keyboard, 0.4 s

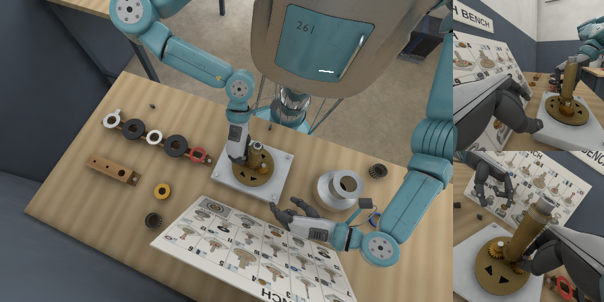R 27 644 226, 19 98 -8, -39 0 -92, 2, tips 15 35 125, 16 59 125, 6 45 65. L 130 625 90, -36 67 65, 93 26 25, 31, tips 15 -15 124, 15 -78 125, 6 -44 74. Base. Camera 725, -3 93 36, 100 4 0

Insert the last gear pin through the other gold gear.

R> a3 r13 w1 z2 thumb -1 -9 2 index -1 7 2 L> d15 f11 s5 k5 e4 l5 x10 thumb 0 -8 0 index 0 7 0
